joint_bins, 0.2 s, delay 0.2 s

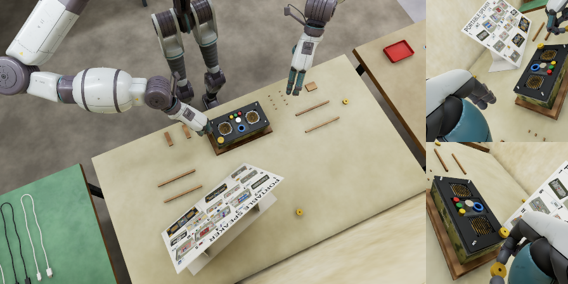R joints 45 65 -67 133 36 -55 37, 455 -161 92, 0 0 -100, 82 58 0, 9, tips 25 36 133, 26 77 135, 9 55 81. L joints 14 66 -18 138 56 -66 17, 445 243 192, 1 1 -100, -81 58 0, 119, tips 21 14 152, 29 -129 154, 6 -130 155. Torso joints 568. Base. Camera 861 -262 1185, -29 12 -95, 41 91 -1

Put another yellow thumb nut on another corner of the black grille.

130 119 125 125 130 126 119 0 128 128 128 128 128 128 128 128 128 128 128 128 128 128 128 128 255 128 128 128 128 128 128 128 128 128 128 128 128 128
